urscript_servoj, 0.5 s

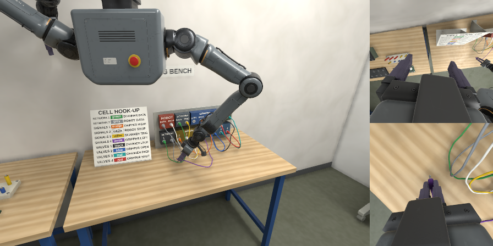R joints -18 64 -61 109 -4 -12 10, 116 -221 96, 16 50 -85, 95 -31 0, 13. L joints 38 137 -12 135 -77 47 123, 242 438 685, 10 -2 -99, 2 -100 2, 94. Torso joints 701. Base. Camera -850 -263 714, 93 2 -38, 2 -100 0
servoj([-0.3225, 1.1133, -1.0577, 1.8959, -0.0737, -0.2106, 0.1762]) # right
rq_move(221) # right
servoj([0.6613, 2.3895, -0.2013, 2.3524, -1.3395, 0.8225, 2.1495]) # left
rq_move(0) # left
set_torso([0.701])
set_base([0.000, 0.000, 0.0000])

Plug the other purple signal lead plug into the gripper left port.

servoj([-0.3697, 1.4012, -0.9388, 2.1644, 0.0260, -0.2678, 0.5366]) # right
rq_move(255) # right
servoj([0.6608, 2.3895, -0.2005, 2.3527, -1.3395, 0.8220, 2.1502]) # left
set_base([0.000, 0.000, 0.0001])
